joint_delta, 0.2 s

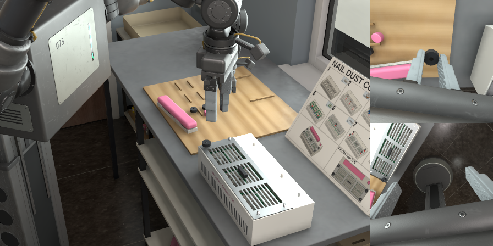R joints 149 -1 -146 97 -27 53 -172, 518 -99 434, 0 0 -100, 0 -100 0, 110. L joints 94 60 -113 120 -72 -7 -5, 409 392 124, 0 0 -100, 45 -89 0, 23. Torso joints 766. Base. Camera 752 -1014 988, -27 80 -54, 95 31 -1

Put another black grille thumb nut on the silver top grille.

L497459515501491506648477 B500500500
